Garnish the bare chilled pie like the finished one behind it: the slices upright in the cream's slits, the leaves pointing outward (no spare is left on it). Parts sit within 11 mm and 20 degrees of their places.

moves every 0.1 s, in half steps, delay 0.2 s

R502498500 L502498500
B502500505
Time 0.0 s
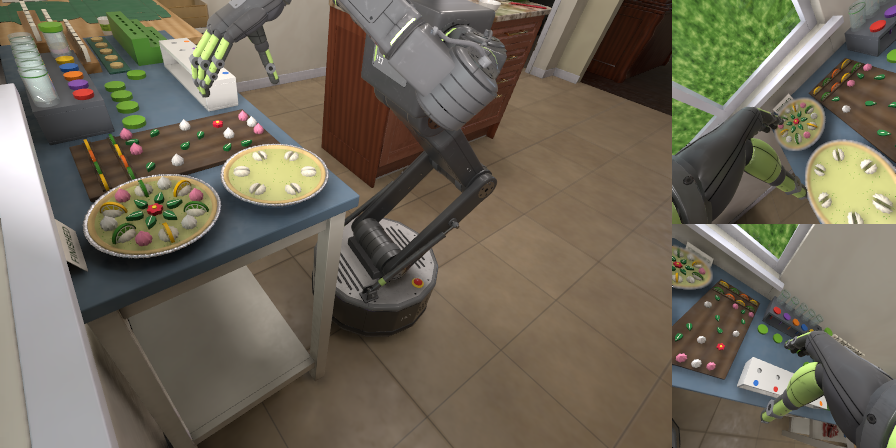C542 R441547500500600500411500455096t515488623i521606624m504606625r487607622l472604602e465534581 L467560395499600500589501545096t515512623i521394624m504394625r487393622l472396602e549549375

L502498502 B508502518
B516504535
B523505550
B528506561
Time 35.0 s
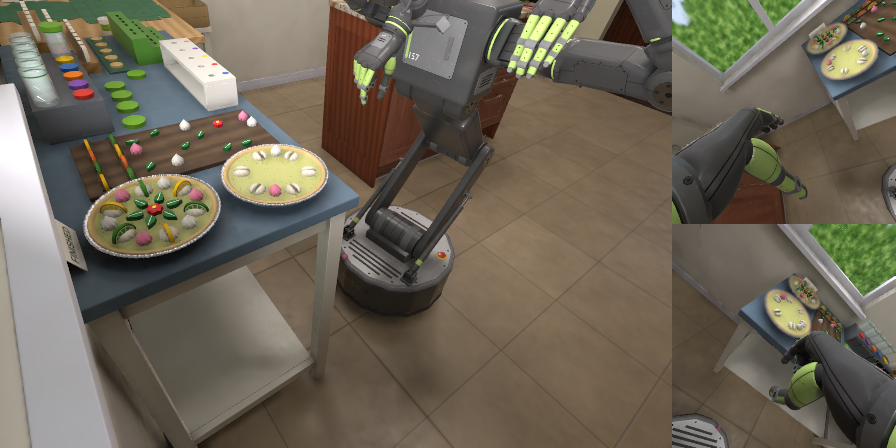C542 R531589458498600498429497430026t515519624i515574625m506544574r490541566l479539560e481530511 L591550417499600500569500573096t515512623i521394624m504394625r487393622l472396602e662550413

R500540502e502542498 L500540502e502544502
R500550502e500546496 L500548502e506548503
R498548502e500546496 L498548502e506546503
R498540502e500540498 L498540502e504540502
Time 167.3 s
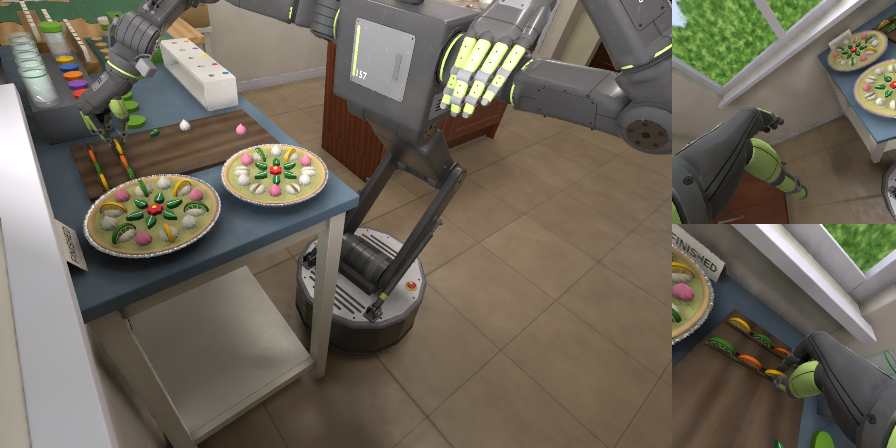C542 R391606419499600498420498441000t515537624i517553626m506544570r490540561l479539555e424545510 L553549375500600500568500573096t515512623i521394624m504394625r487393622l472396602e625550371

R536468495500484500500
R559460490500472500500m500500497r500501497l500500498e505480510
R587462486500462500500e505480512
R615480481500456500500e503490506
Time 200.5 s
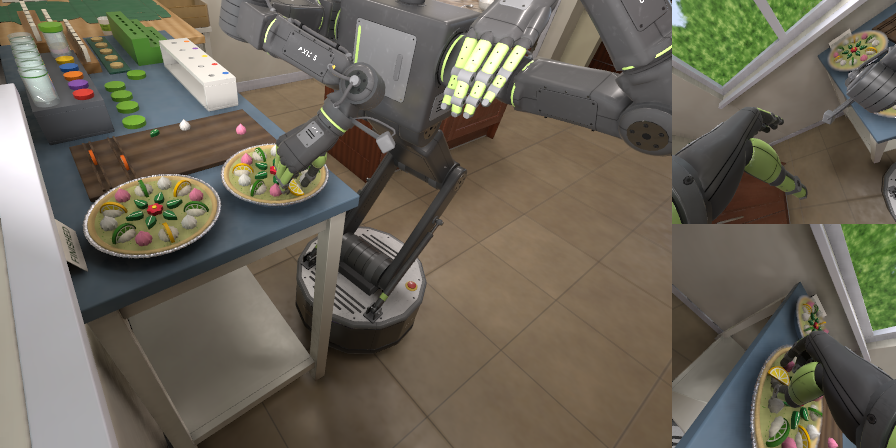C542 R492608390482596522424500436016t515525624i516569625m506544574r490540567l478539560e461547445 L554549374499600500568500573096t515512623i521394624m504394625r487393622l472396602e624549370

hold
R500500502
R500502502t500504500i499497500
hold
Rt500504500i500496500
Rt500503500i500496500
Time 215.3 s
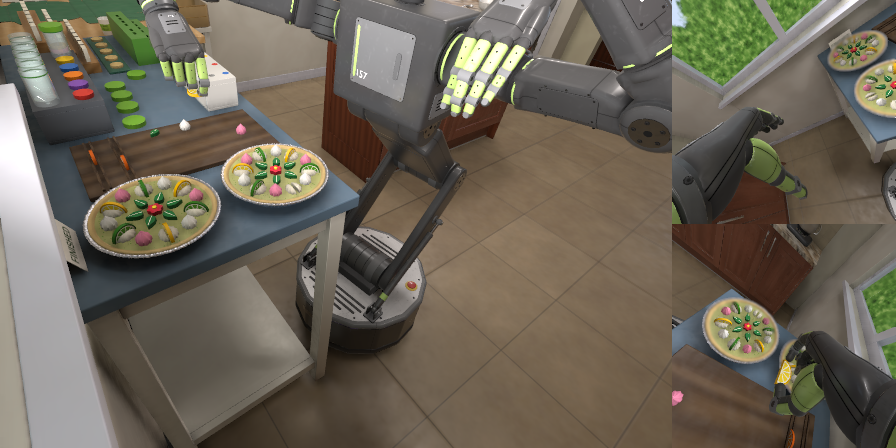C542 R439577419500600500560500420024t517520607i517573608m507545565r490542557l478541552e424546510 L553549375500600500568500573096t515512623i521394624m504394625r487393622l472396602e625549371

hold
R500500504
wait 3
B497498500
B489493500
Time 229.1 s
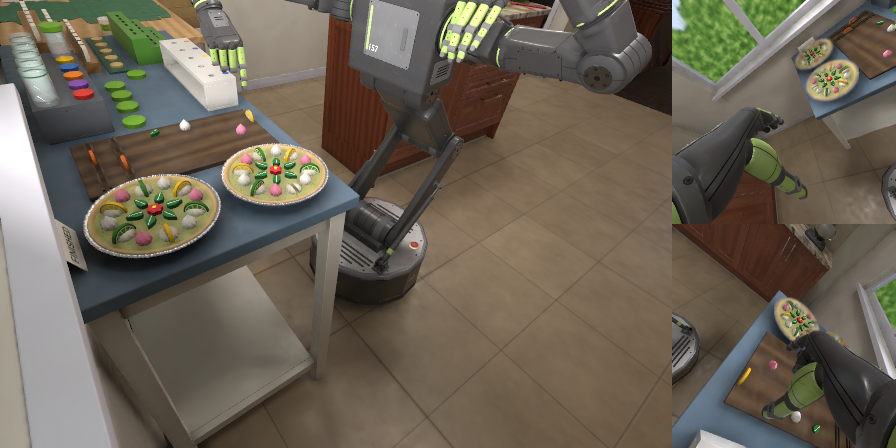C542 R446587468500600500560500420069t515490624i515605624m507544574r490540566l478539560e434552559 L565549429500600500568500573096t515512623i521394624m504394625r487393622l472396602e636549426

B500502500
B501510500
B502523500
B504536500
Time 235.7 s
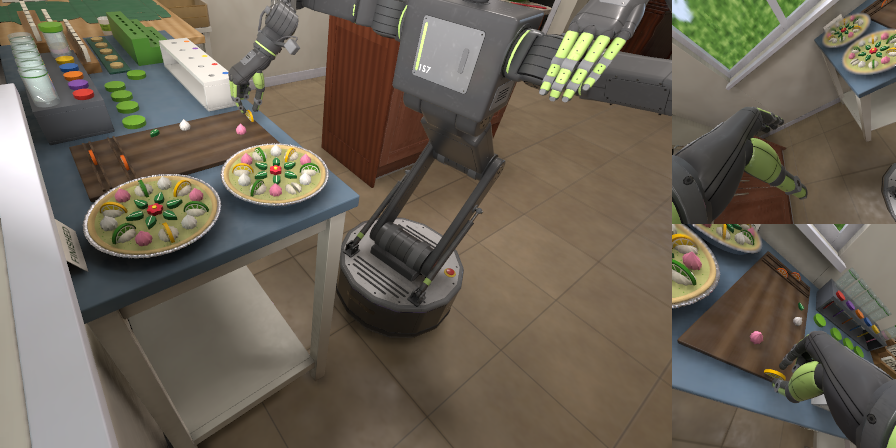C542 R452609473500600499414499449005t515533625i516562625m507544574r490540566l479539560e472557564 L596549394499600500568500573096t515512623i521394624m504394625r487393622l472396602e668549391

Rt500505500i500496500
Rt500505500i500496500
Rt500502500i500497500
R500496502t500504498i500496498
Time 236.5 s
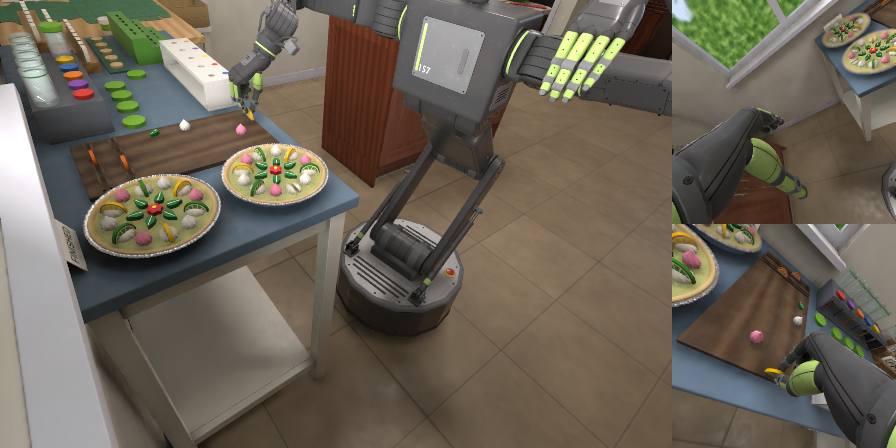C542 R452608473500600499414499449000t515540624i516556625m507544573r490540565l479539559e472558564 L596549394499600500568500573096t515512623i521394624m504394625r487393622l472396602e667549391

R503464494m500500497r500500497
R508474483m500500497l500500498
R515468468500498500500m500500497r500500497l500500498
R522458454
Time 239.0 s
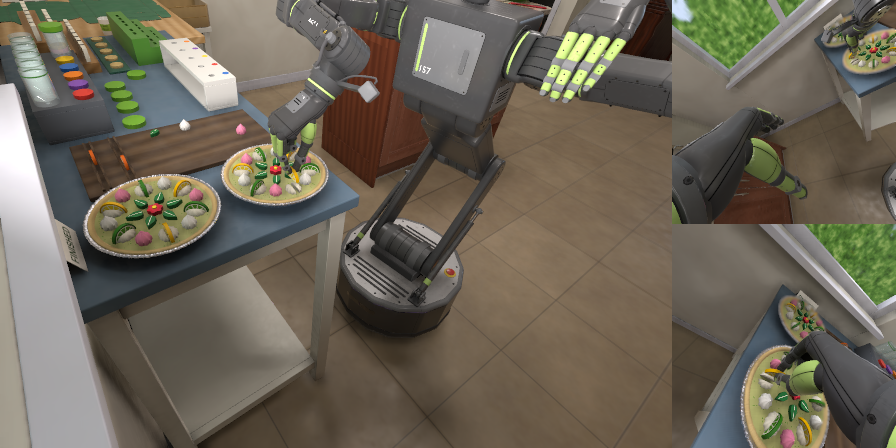C542 R490598393498600497416496445000t515540624i517556625m507545563r490542556l478542551e484548481 L596549394499600500568500573096t515512623i521394624m504394625r487393622l472396602e667549390

R506516503496504502500
R504520504496504500500
R500516504
R500508504
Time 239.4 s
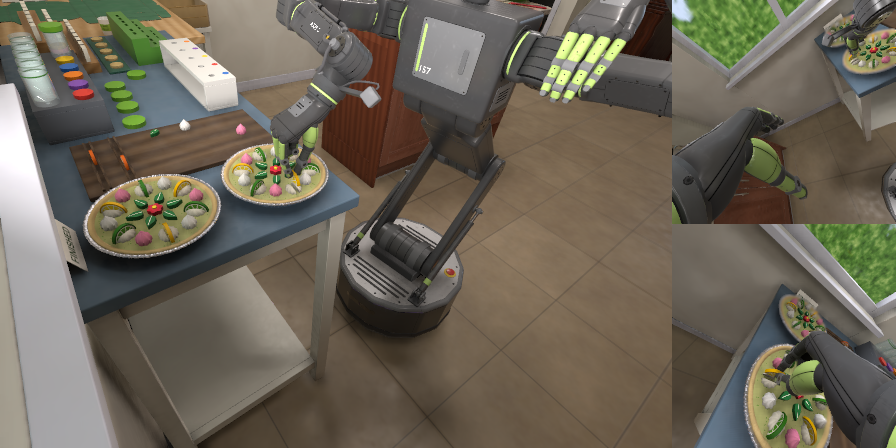C542 R491601392496600496415495447000t515540624i517556625m507545563r490542556l478542551e484549481 L596549394499600500568500573096t515512623i521394624m504394625r487393622l472396602e667549390

hold
R500498502
hold
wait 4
R500496504
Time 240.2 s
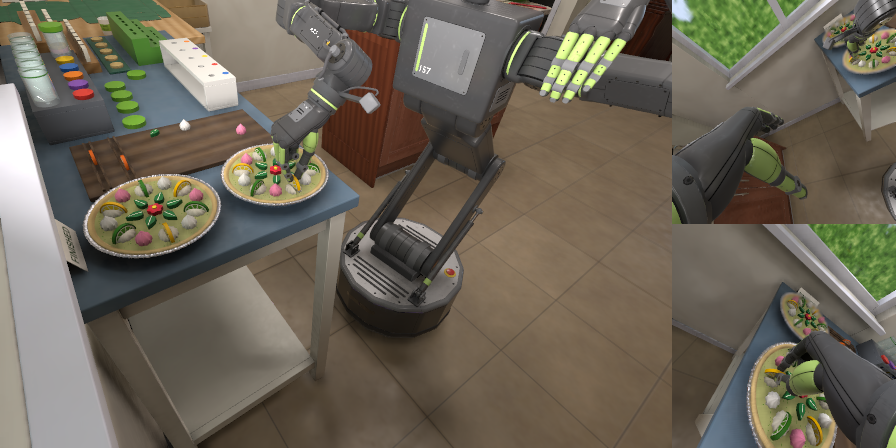C542 R491602393497600495415495447000t515540624i517556625m507545563r490542556l478542551e483551481 L596549394499600500568500573096t515512623i521394624m504394625r487393622l472396602e667549390

hold
R498498504
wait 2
R500502504
R500504504500498500500t503511496i501489496r500501499
R500508504
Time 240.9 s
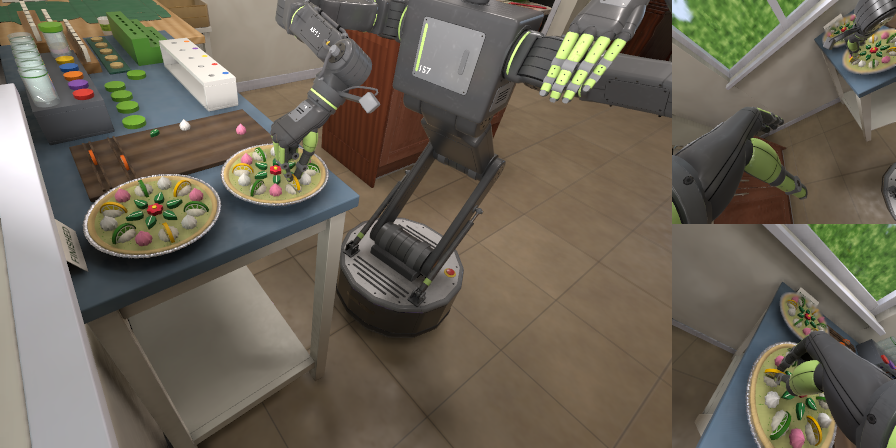C542 R490603393497600495415495447000t515540624i517556625m507545563r490542556l478542551e483551481 L596549394499600500568500573096t515512623i521394624m504394625r487393622l472396602e667549390

R500508502
R500508502
R500506502
hold
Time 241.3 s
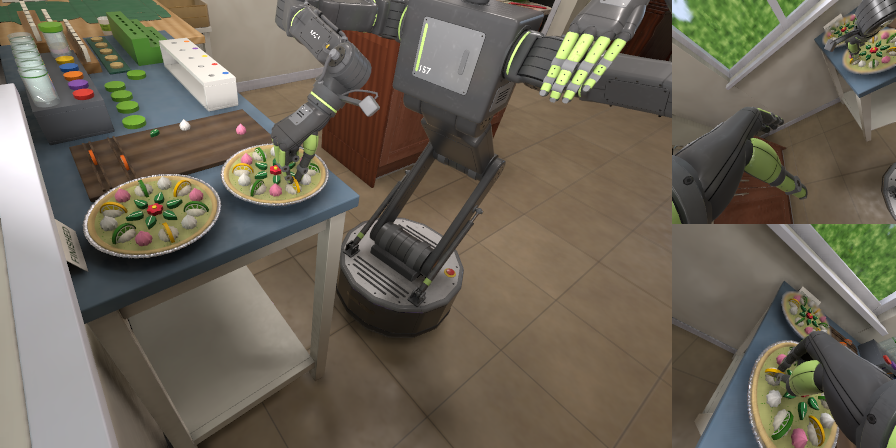C542 R491604393497600495416495447000t516540624i516556625m507545563r490543556l478542551e483552481 L596549394499600500568500573096t515512623i521394624m504394625r487393622l472396602e667549390

hold
hold
Rt501505498i501494498
R498500504t500499500i500499500
Rt500498500i500502500
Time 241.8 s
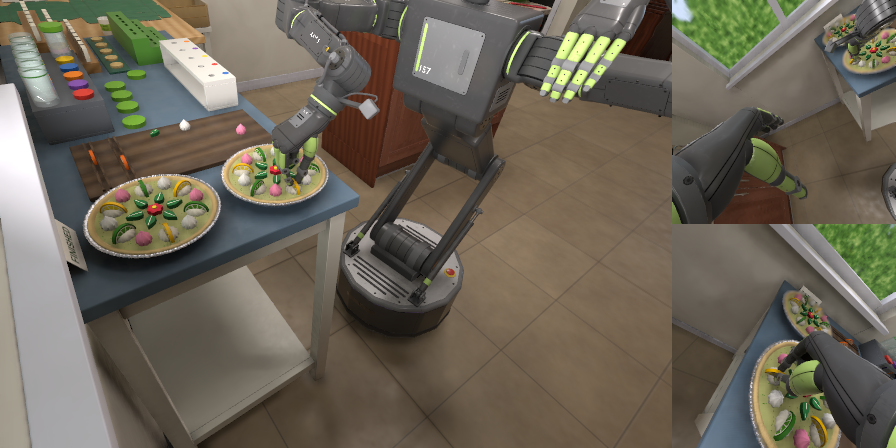C542 R491605393497600495416495447000t516540624i516556625m507545563r490543556l478542551e483552481 L596549394499600500568500573096t515512623i521394624m504394625r487393622l472396602e667549390

Rt500496500i499505500
hold
Rt500496500m500500501r500500501
Rt500497500i500501500m500501503r500499502l500499501
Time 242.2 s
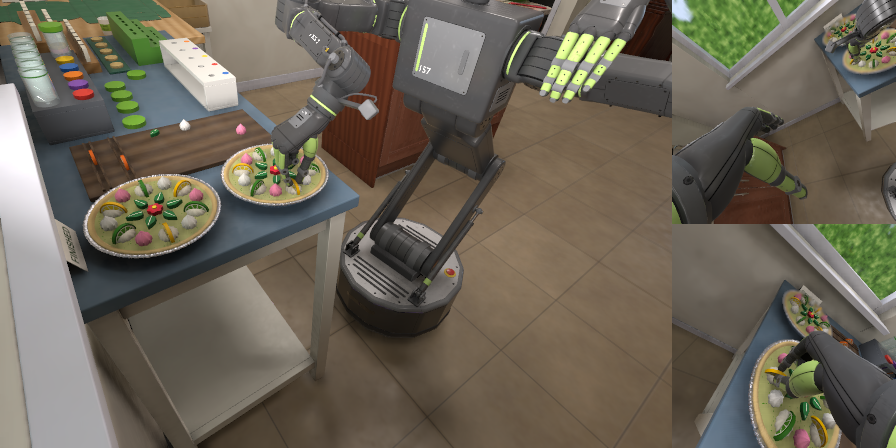C542 R490606393497600495416495447000t515537625i516558625m507545563r490543556l478542551e483552481 L596549394499600500568500573096t515512623i521394624m504394625r487393622l472396602e667549390

Rm500499507r500498506l501498505
Rm500499504r500499504l500498504
Rm499499506r500499507l501498506
Rm499499505
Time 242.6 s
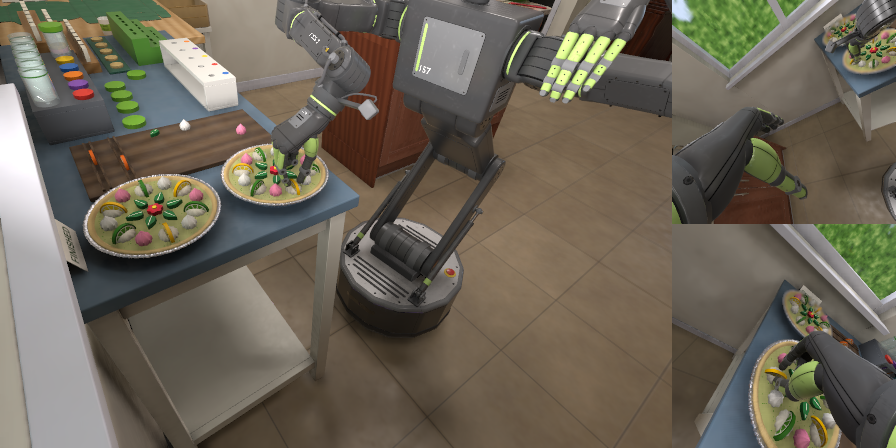C542 R490606393497600495416495447005t515534624i515561625m507545565r490542557l478541551e483552481 L596549394499600500568500573096t515512623i521394624m504394625r487393622l472396602e667549390

Rr500499505l501500504
Rm500500502r500500502l500500502
R500496502t500499500m500500501
R500494502
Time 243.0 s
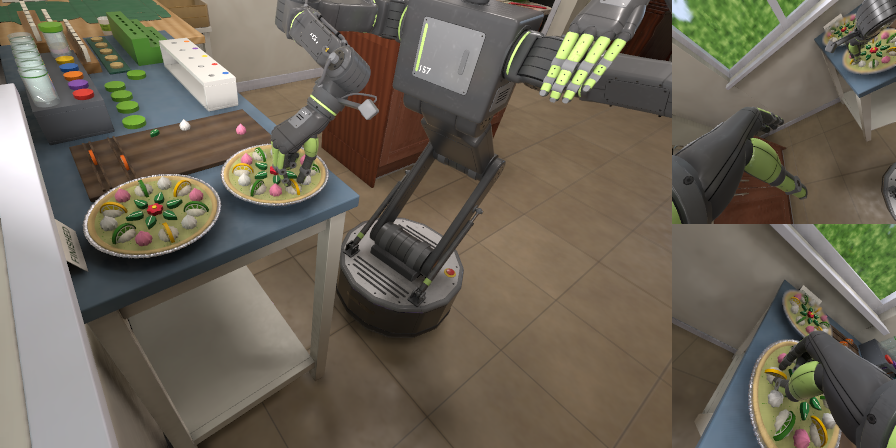C542 R490606393497600495416495447004t515533624i516561625m506543573r490540565l479539558e483552481 L596549394499600500568500573096t515512623i521394624m504394625r487393622l472396602e667549390

R500492502m500500501
R500492502
R500488504
R500482504
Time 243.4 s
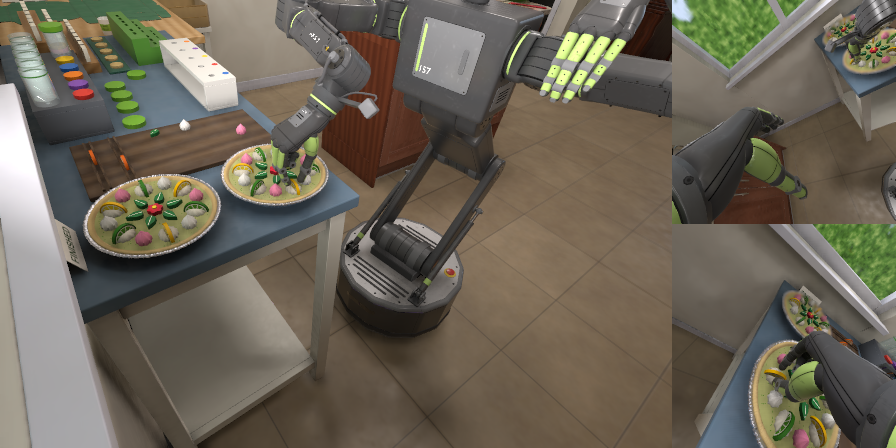C542 R490605393497600495416495447005t515532624i516561625m506543574r490540566l478539559e483552481 L596549394499600500568500573096t515512623i521394624m504394625r487393622l472396602e667549390

R500476502
R500468502e504480500
R497468508500498500500t500488500i500512500e499478506
R490474517500496500500t500476500i500524500
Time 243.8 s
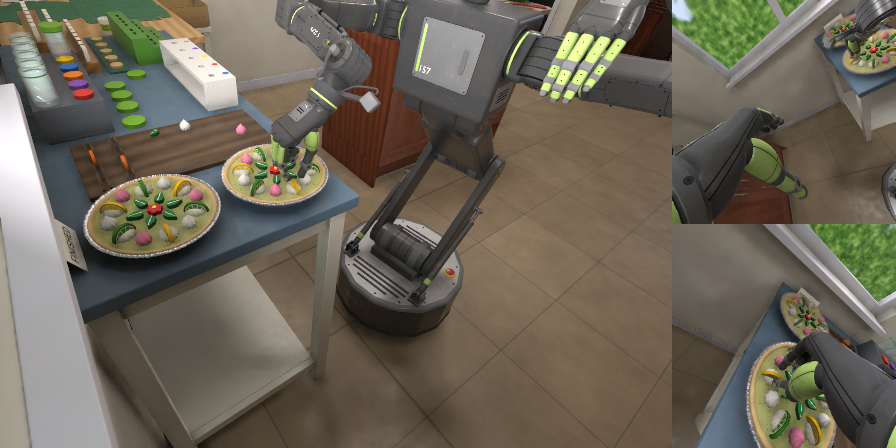C542 R491602393497600495416495447005t515532624i516561625m506543574r490540566l478539559e483551481 L596549394499600500568500573096t515512623i521394624m504394625r487393622l472396602e667549390

R477478534500494498500t500466500i499534500
R463474558502490498500t500468499i500531499
R447466579502488498500
R437458596502484498500t500487498i500511498e450482603
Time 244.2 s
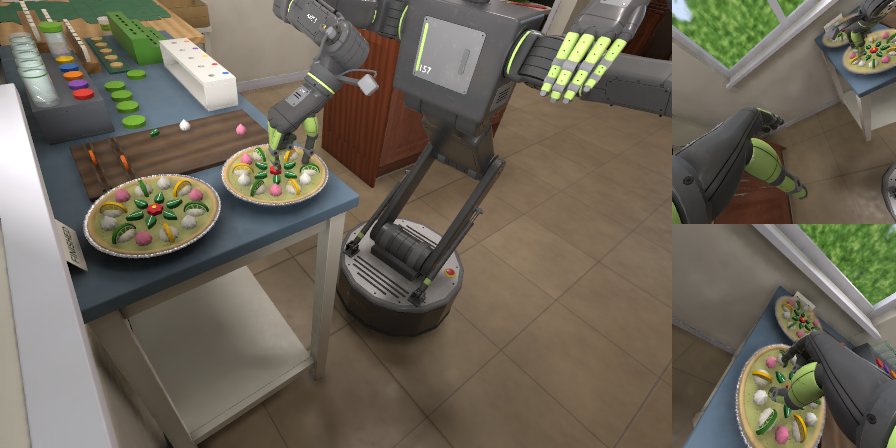C542 R488596396497600495417495444037t515512625i515583626m506543574r490540566l478539559e480547485 L596549394499600500568500573096t515512623i521394624m504394625r487393622l472396602e667549390

R430450607504482498500e455480619
R424446614504480498500e462488632
R424446614504480498500
R428448609504482498500
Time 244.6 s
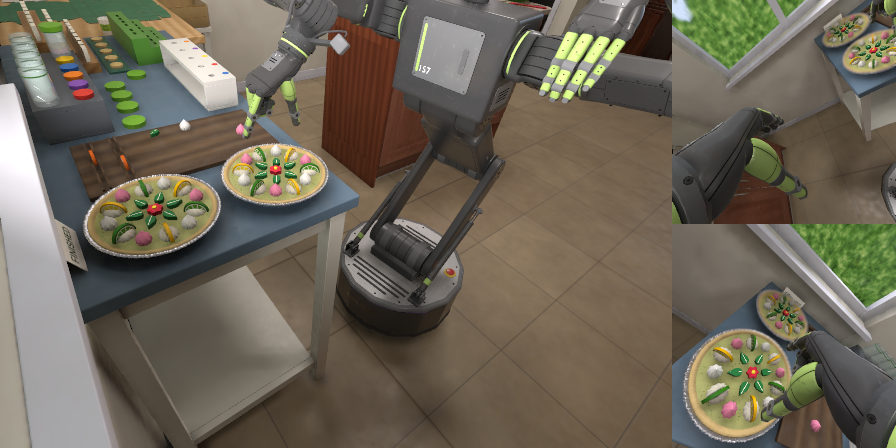C542 R475587416498600497424497435071t515488623i515605624m506543574r490540566l478539559e470544508 L596549394499600500568500573096t515512623i521394624m504394625r487393622l472396602e667549390

R435454599504484498500
R444460584502486500500
R458470564502488500500
R472478543502492500500
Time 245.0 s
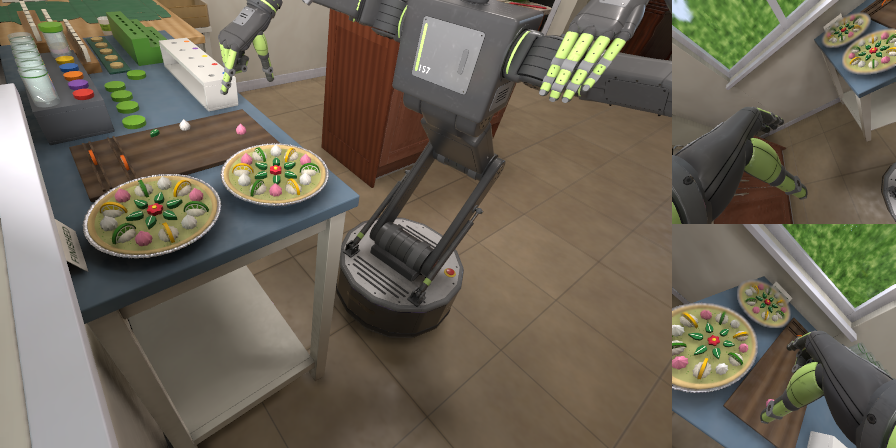C542 R460576440500600499434499425072t515488623i515605624m506543574r490540566l478539559e466545535 L596549394499600500568500573096t515512623i521394624m504394625r487393622l472396602e668549391

R486488523502496500500
R495494509
hold
hold
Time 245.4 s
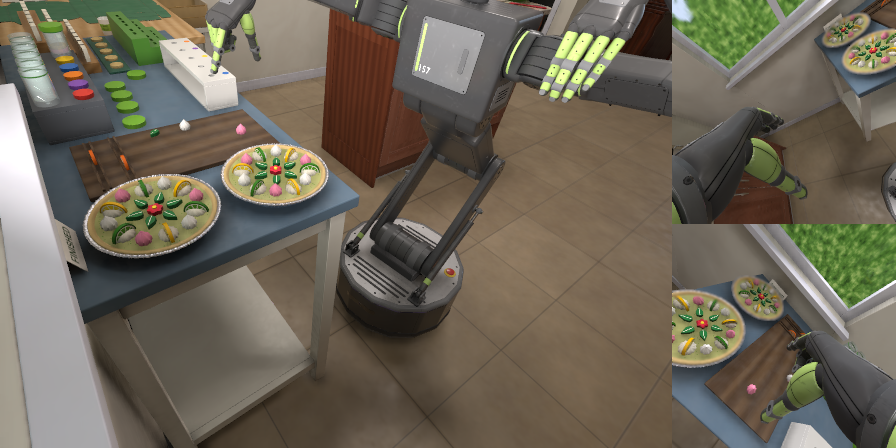C542 R453572451500600499439499421072t515488623i515605624m506543574r490540566l478539559e467546544 L596549394500600500568500573096t515512623i521394624m504394625r487393622l472396602e667549391

hold
hold
hold
R502500500e502492500
hold
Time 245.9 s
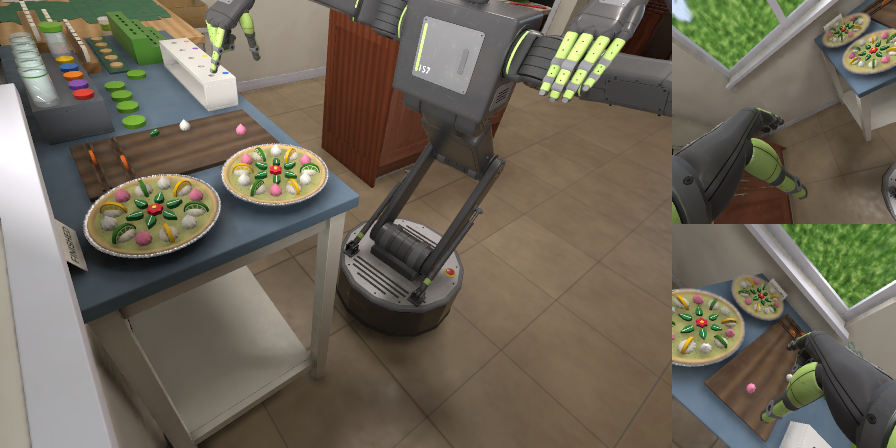C542 R453572451500600500438500421072t515488623i515605624m506543574r490540566l478539559e467546544 L596549394500600500568500573096t515512623i521394624m504394625r487393622l472396602e667549390

hold
hold
hold
hold
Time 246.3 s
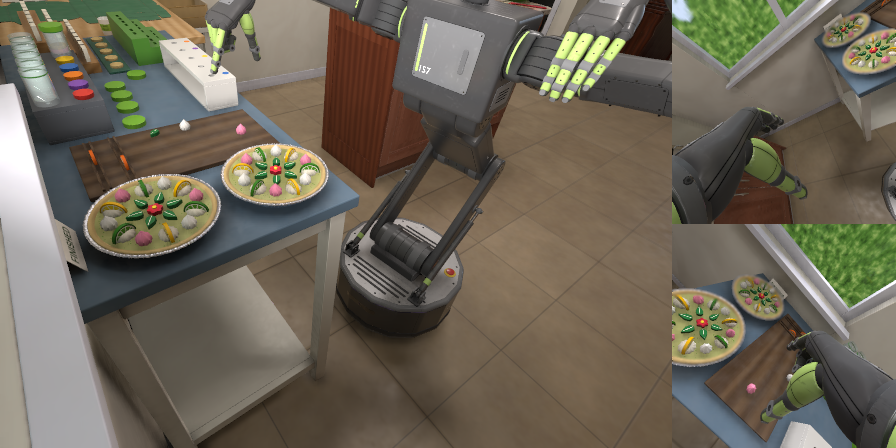C542 R453572450500600500438500421072t515488623i515605624m506543574r490540566l478539559e468545544 L596549394500600500568500573096t515512623i521394624m504394625r487393622l472396602e667549390

hold
hold
hold
hold
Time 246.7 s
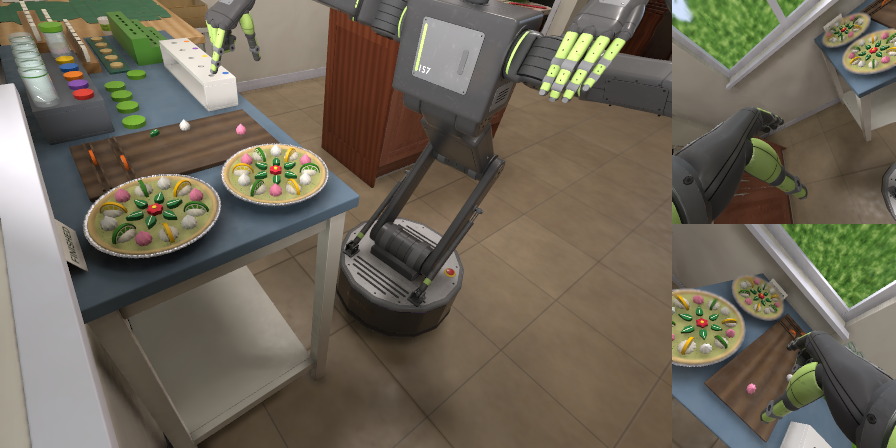C542 R453572450500600500438500421072t515488623i515605624m506543574r490540566l478539559e468545544 L596549394499600500568500573096t515512623i521394624m504394625r487393622l472396602e667549390

hold
hold
hold
hold
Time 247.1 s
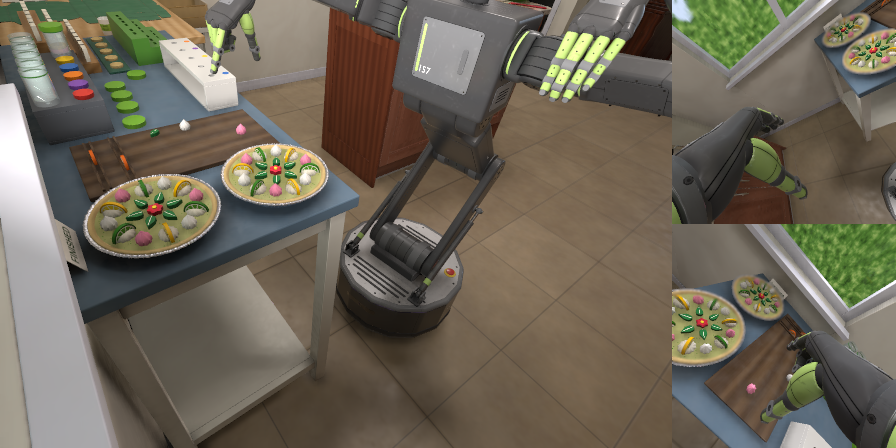C542 R453572450500600500438500421072t515488623i515605624m506543574r490540566l478539559e468545544 L596549394500600500568500573096t515512623i521394624m504394625r487393622l472396602e667549390

done
